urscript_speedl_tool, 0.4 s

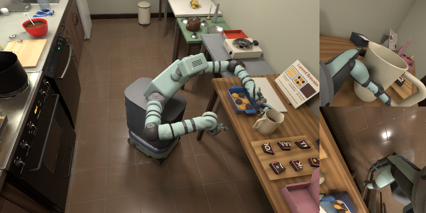R 391 909 649, 76 35 55, -28 94 -20, 32, tips 13 17 104, 18 61 105, 3 62 106. L 714 917 722, -26 31 -91, -96 1 28, 81, tips 12 28 92, 18 -107 92, 3 -107 94. Base. Camera 1858, 3 75 66, 100 -4 0

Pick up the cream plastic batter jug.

speedl(in_tool([0.000, 0.000, 0.000, 0.00, 0.00, 0.00]), a=5) # right
rq_move(154) # right
set_thumb([0.000, 0.000, 0.000]) # right
set_index([0.000, 0.000, 0.000]) # right
set_middle([0.000, 0.000, 0.000]) # right
speedl(in_tool([0.006, 0.005, 0.014, -0.01, 0.06, 0.01]), a=5) # left
rq_move(0) # left
set_thumb([0.000, 0.000, 0.000]) # left
set_index([0.000, 0.000, 0.000]) # left
set_middle([0.000, 0.000, 0.000]) # left
set_base([0.000, 0.000, 0.000])
